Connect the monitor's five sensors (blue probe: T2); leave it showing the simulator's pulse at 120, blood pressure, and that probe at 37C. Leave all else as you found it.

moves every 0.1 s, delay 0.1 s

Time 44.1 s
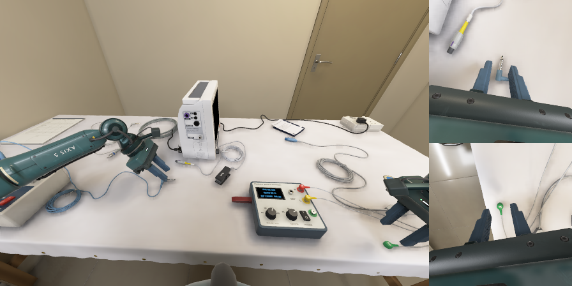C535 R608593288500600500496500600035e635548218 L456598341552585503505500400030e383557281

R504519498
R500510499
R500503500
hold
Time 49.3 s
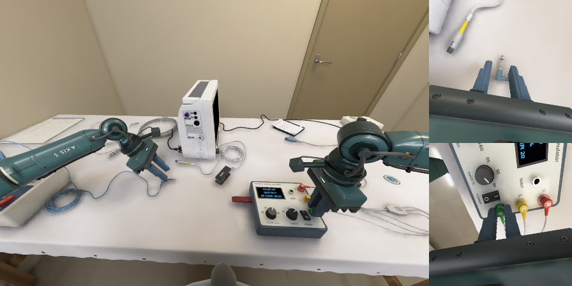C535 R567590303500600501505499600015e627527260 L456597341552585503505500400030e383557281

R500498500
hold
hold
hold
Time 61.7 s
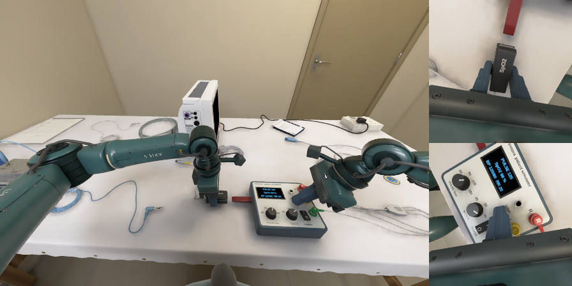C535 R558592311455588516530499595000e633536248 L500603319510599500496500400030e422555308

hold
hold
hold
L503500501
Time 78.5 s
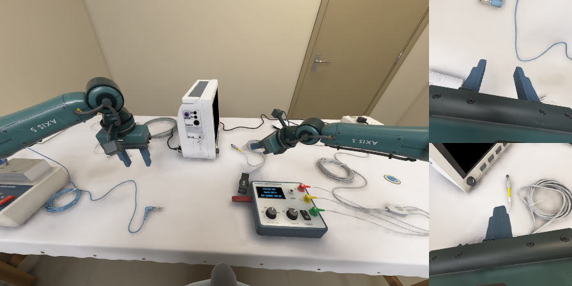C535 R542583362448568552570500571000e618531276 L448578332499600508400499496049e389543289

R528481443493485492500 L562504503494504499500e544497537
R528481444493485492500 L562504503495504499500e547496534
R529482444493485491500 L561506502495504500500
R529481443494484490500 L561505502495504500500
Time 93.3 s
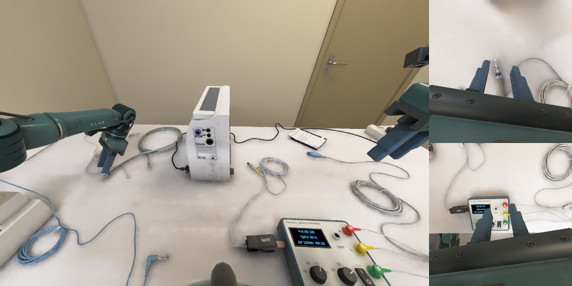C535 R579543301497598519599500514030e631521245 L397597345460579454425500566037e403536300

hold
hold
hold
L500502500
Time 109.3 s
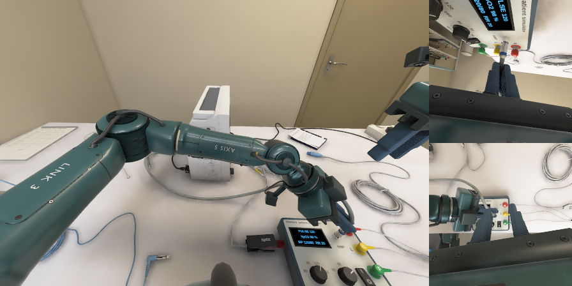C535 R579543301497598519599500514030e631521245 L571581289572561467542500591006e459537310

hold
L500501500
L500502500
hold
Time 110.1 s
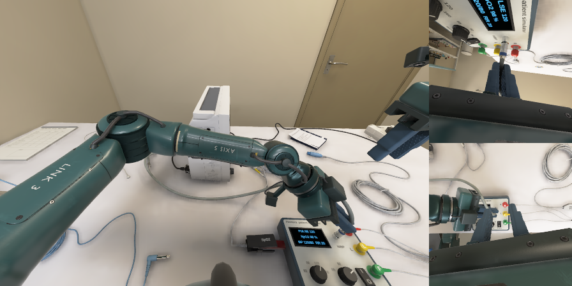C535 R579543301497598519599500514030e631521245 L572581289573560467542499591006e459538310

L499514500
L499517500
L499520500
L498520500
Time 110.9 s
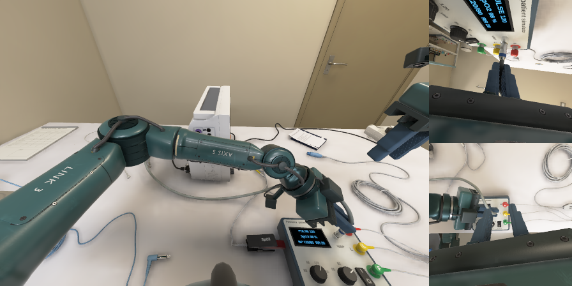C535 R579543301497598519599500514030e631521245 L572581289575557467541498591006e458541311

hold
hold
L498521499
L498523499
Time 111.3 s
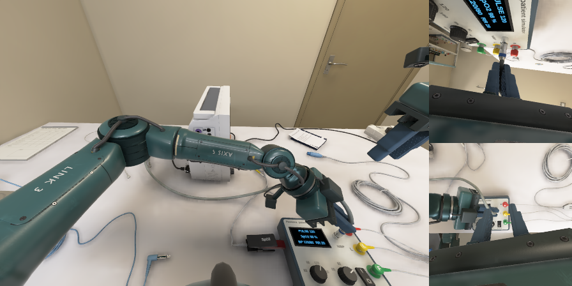C535 R579543301497598519599500514030e631521245 L572581289575557467541498591006e458541311

hold
hold
L497525499
L497526499
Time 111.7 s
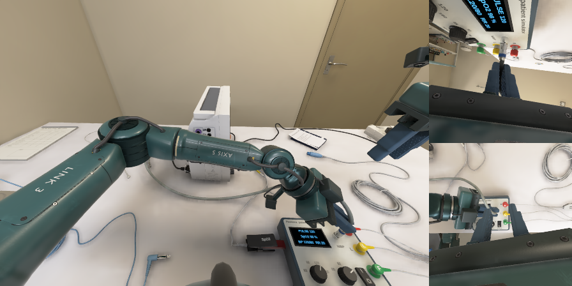C535 R579542301497598519599500514030e631521245 L572582290576556467541498591006e458541311

L497526499
hold
hold
L497529499
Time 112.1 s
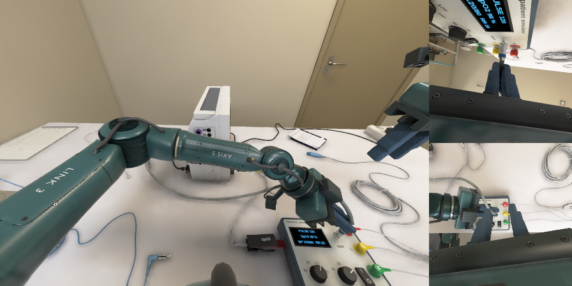C535 R579542301497598519599500514030e631521245 L573582290576556467541498591006e458542311

L497531499
hold
hold
L497524499
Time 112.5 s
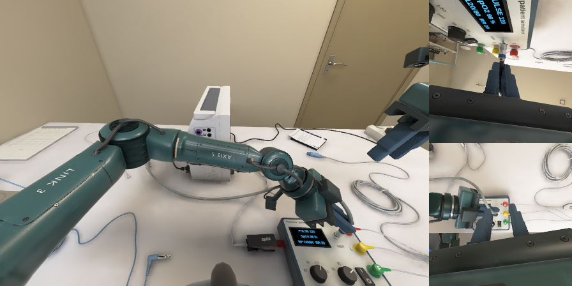C535 R579542301497598519599500514030e631521245 L573582290577555467541497591006e458542311

L497518499e507498499
L498512499e506497499
Re500499499 L498506499e506492499
L499502499
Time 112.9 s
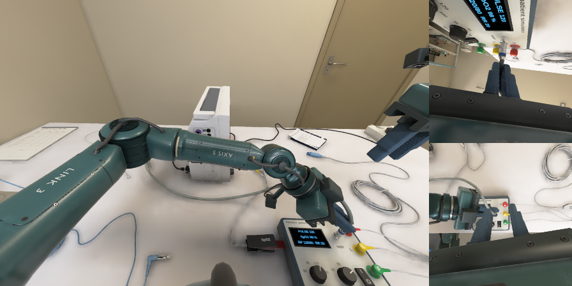C535 R579543301497598519599500514030e631521245 L572581289574559467542499591006e458541311

L500499499
L500498499
hold
L501499500
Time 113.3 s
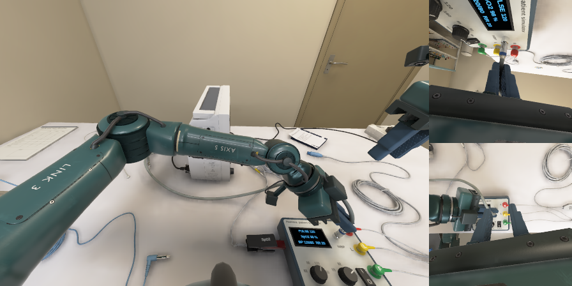C535 R579542301497598519599500514030e631521245 L571581289572561467542500591006e459538310

L501499500
hold
L500497500
L500496500
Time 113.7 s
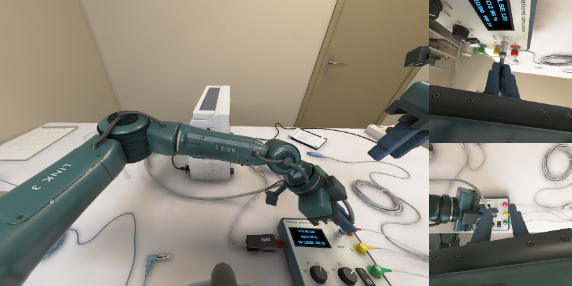C535 R579542301497598519599500514030e631521244 L571580289572561467542500591006e459538310

L500496500
hold
hold
hold
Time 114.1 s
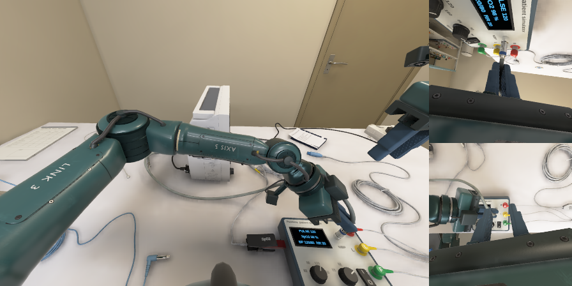C535 R579542301497598519599500514030e631521244 L571580289572561467542500591006e459538310

L500500500
L500502499499500500522
hold
hold
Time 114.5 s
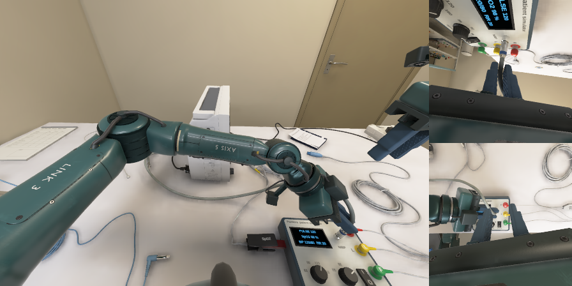C535 R579543301497598519599500514030e631521245 L572580289572561467542501591020e459538310

hold
L498501501
L488495505
L477486507
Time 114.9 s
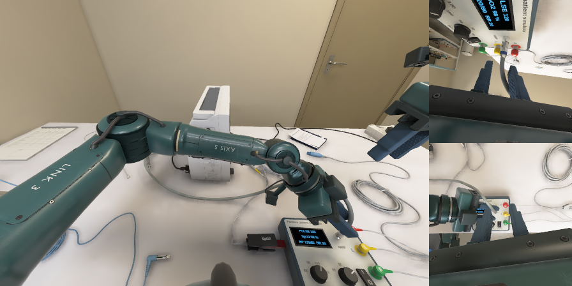C535 R579543301497598519599500514030e631521245 L569579290572561466542501591028e457538311

L469471501
L464461492501502501500
L456465489504510506500
L449478492506519511503
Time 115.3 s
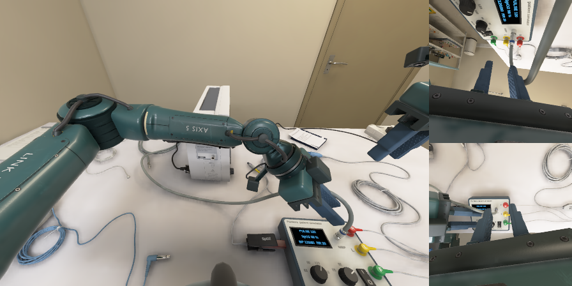C535 R579543301497598519599500514030e631521245 L554565288568564464547499588028e443528311

L446491497509526513500
L446500501511529514500
L445505504513531513500
L445505506514531512500
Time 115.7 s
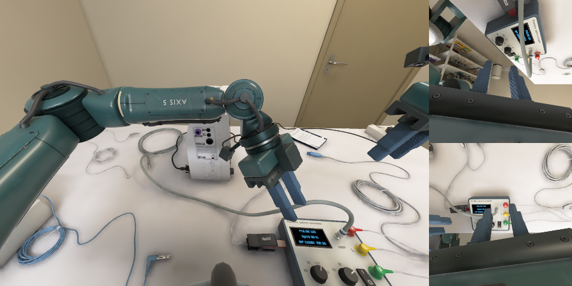C535 R579543301497598519599500514030e631521244 L531563287538581454578499562031e436525310

L446504508516531510500
L447504508517531509500
L448504510517531507500
L450504512517531505500
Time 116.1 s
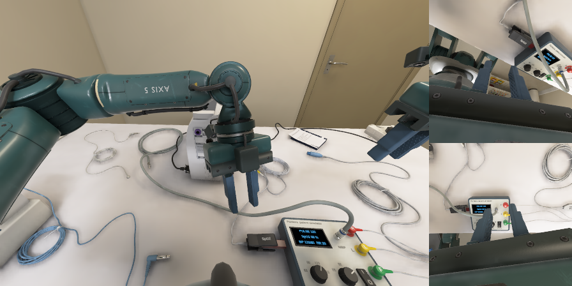C535 R579543301497598519599500514030e631521245 L508565291508593465598499521031e430521308

L451503513518530502500
L452503514518531500500
L455503515517531498500
L457504515516530497500
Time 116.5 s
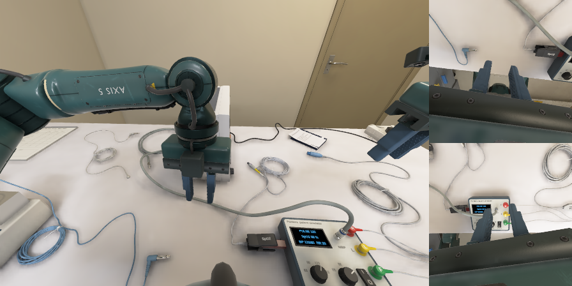C535 R579543301497598519599500514030e631521244 L487566296499599490597499476031e415520303

L457504515516530495500
L458503516515531493500
L460502515513531491500
L461503515512531490500
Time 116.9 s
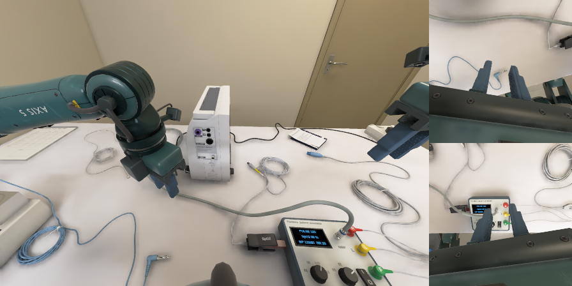C535 R579543301497598519599500514030e631521244 L469568303510599510576499435031e392529290

L460503514512531489500
L461502513510530488500
L464502511508529488500
L467502510506526488500
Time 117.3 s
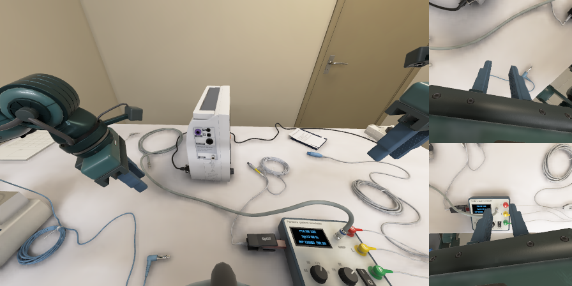C535 R579543301497598519599500514030e631521245 L453569308534593515541500409031e372539265

L475502507504519491500
L484501504502513494500
L493500502
L498500501500502500500
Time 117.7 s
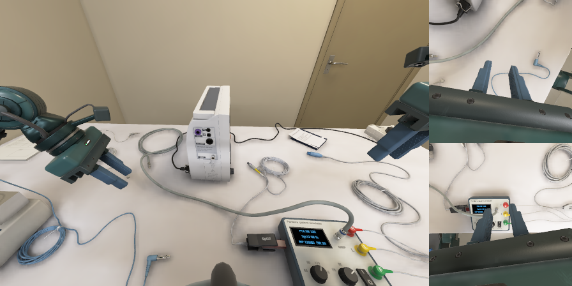C535 R579543301497598519599500514030e631521244 L445569310547588510521500402031e369541255

hold
hold
hold
B500504500
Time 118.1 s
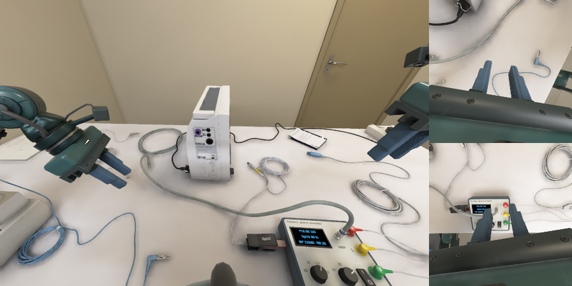C535 R579543301497598519599500514030e631521245 L445569310546588510521500402031e369541255

B500512500
B500520500
B500526501
B500530501
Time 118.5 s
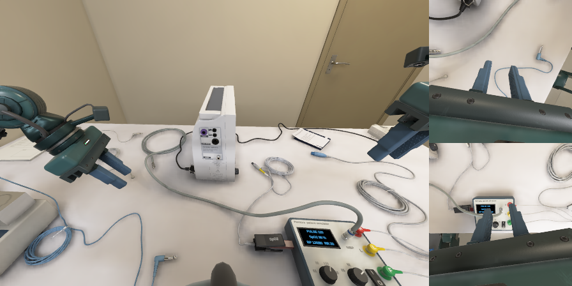C535 R579543301497598519599500514030e631521245 L445569310546588510521500402031e369541255

B500531500
B500529500
B499525501
B499519501
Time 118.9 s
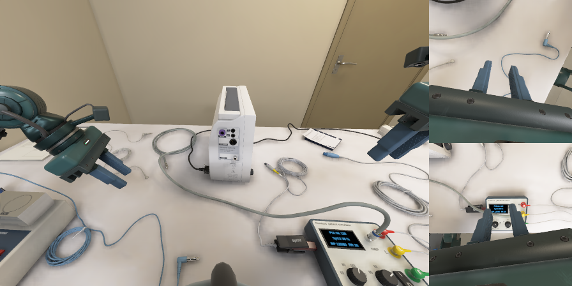C535 R579543301497598519599500514030e632521244 L446569310546588510521500402031e370541255

B500510500
hold
hold
hold
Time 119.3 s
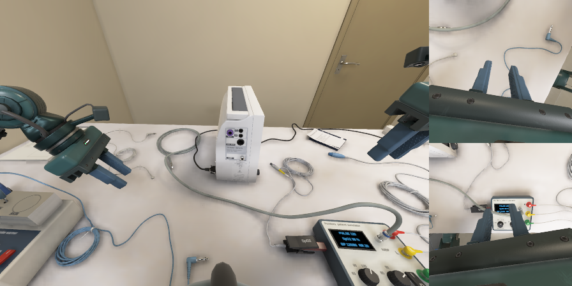C535 R579543301497598519599500514030e631521245 L445569310546588510521500402031e369541255

hold
hold
L491501500501500495503
L481503501502500489500
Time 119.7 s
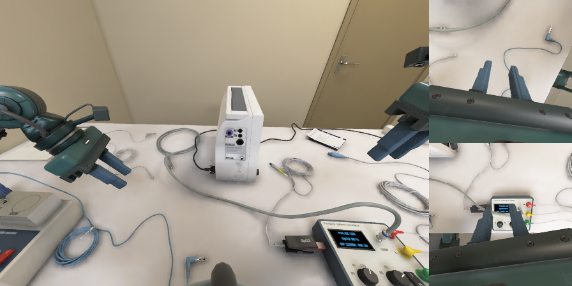C535 R579543301497598519599500514030e631521244 L444569310549587510521500402034e368541252

L467504501503501482500
L458505503504502477500
L452508509505506473500
L455511517504512474500
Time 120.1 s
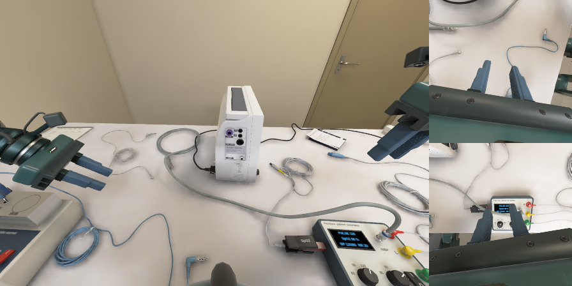C535 R579543301497598519599500514030e631521245 L428571312574566512517499401034e366540235

L475513527502522485500
L499513534501529497500
L518513537501532507500e521511586
L528512537503532513500
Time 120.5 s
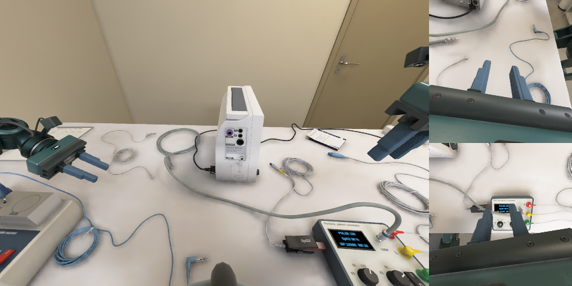C535 R579543301497598519599500514030e631521244 L423577325581557484480500402034e371545260

L532510537506531516500
L532510537508530516500
L531509538509530516500
L531510538510529514500
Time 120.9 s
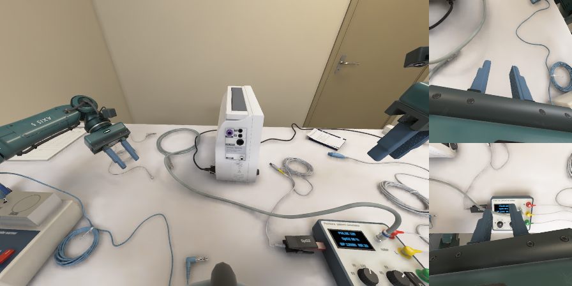C535 R579543301497598519599500514030e631521245 L435581341553575460440501420034e390544291

L527513533510525512500
L520517526509520509500
L512524516506512505500
L507530508503506502500
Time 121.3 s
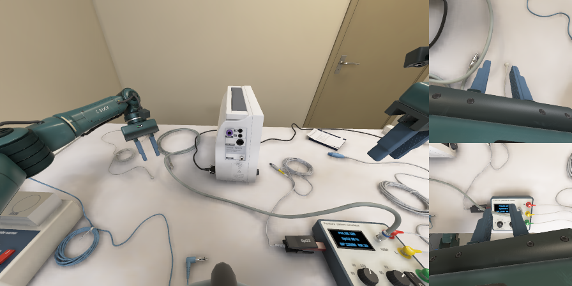C535 R579543301497598519599500514030e631521245 L444589352532584457419500441034e409544304

L507530504
L512523505
L517513507
L522505509
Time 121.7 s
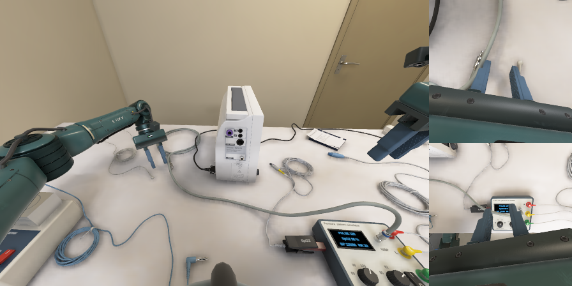C535 R579543301497598519599500514030e631521245 L448599355530585457418500442034e415548306

L522500510
L518499508
L510500504
hold
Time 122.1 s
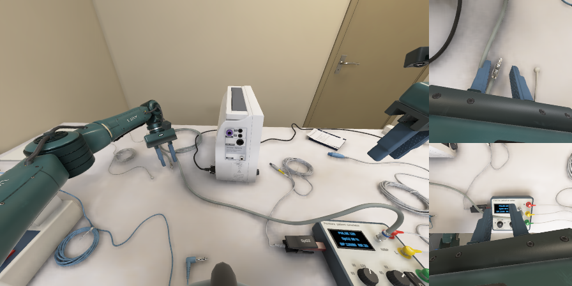C535 R579543301497598519599500514030e631521245 L456599358530585457418500442034e423548309

L500500500
hold
hold
hold
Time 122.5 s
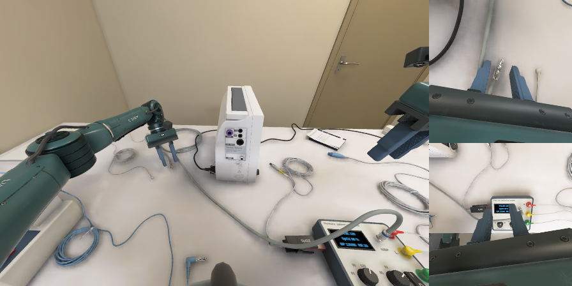C535 R579543301497598519599500514030e631521245 L456599358530585457418500442034e423548309

hold
hold
hold
L500502501
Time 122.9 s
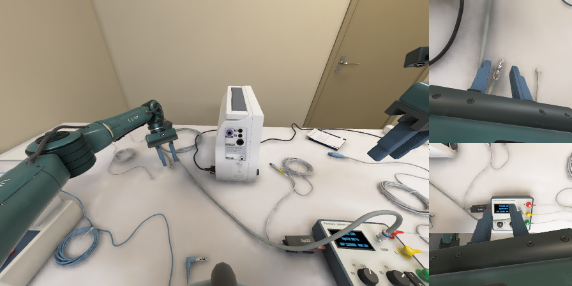C535 R579543301497598519599500514030e631521245 L456599358530585457418500442034e423548309

L500504502
L500505502
L500505502500499500500
L499505502
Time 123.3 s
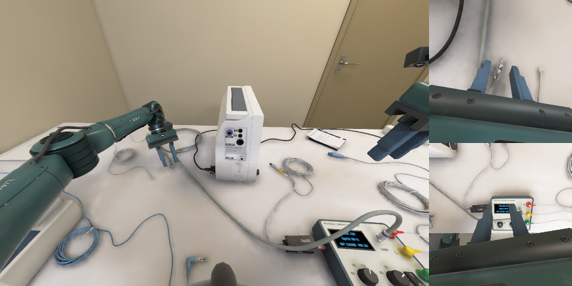C535 R579543301497598519599500514030e631521245 L456601359531585457419500442034e424549309

L499505502
L500505501
L500505500
L500505500
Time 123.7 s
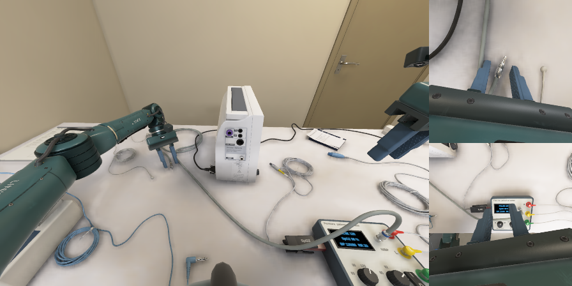C535 R579543301497598519599500514030e631521245 L456603359531585457419500442034e425550309

L500505500
L500500500
hold
hold
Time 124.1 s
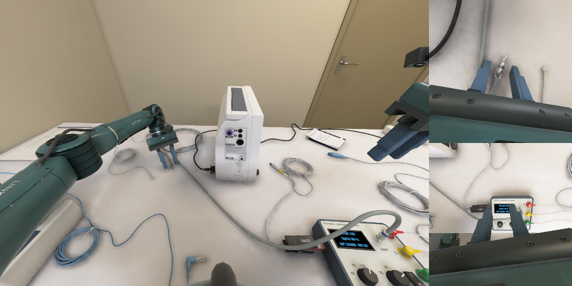C535 R579543301497598519599500514030e631521244 L456603359531585457419500442034e425550309

hold
hold
hold
L500500500500500500466
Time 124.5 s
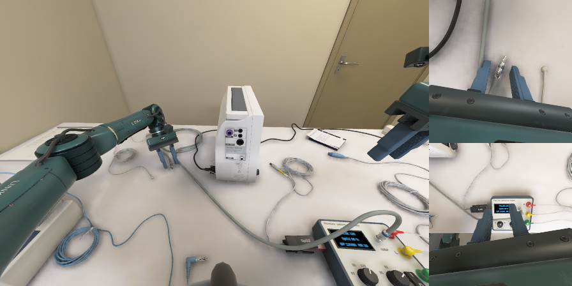C535 R579543301497598519599500514030e631521245 L456603359531585457419500442034e425550309

hold
hold
hold
hold
